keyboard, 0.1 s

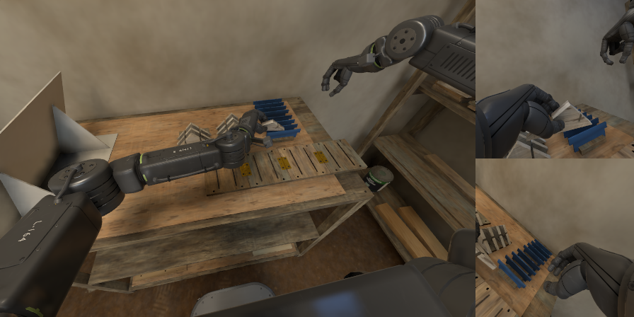R 275 285 505, -16 99 4, -33 -9 94, 17, tips 13 25 104, 20 53 105, 5 54 105, -9 34 55, -18 32 50. L 85 375 453, 59 66 48, 11 51 -85, 7, tips 13 -29 104, 20 -48 105, 6 -48 105, -8 -35 47, -18 -35 43. Base. Head -11 50. Camera 526, 0 77 64, 100 0 0

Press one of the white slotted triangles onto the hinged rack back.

R> x3 thumb -1 -6 2 index 1 5 1 middle 0 3 2 ring 0 0 3 little 0 -1 2 L> a2 f1 s1 k4 l1 x7
